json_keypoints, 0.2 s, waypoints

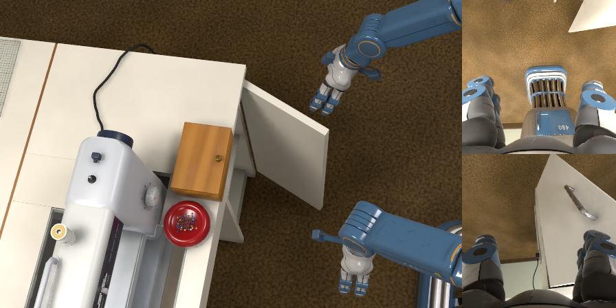R 609 -360 701, 42 9 -90, 4 99 11, 115, tips 0 -72 116, 15 70 117, -15 70 117. L 497 59 810, 0 0 -100, 0 -100 0, 115, tips 0 72 116, 15 -71 117, -15 -71 117. Camera 557 338 2153, 16 -31 -94, -98 -18 -11
{"right": {"points": [559.3, -371.0, 809.2, 606.9, -427.2, 693.0, 611.8, -293.5, 708.4], "thumb": [0.0, -71.7, 115.7], "index": [15.2, 70.4, 117.4], "middle": [-15.2, 70.4, 117.4]}, "left": {"points": [496.7, 58.7, 929.9, 496.9, -8.6, 809.9, 496.9, 126.0, 809.9], "thumb": [0.0, 72.0, 115.6], "index": [15.2, -70.7, 117.3], "middle": [-15.2, -70.7, 117.3]}}

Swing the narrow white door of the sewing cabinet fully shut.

{"right": {"points": [563.6, -366.1, 781.7, 628.5, -419.8, 673.0, 632.9, -286.8, 693.1]}, "left": {"points": [496.8, 58.6, 929.9, 496.9, -8.6, 809.9, 496.9, 126.0, 810.0]}}
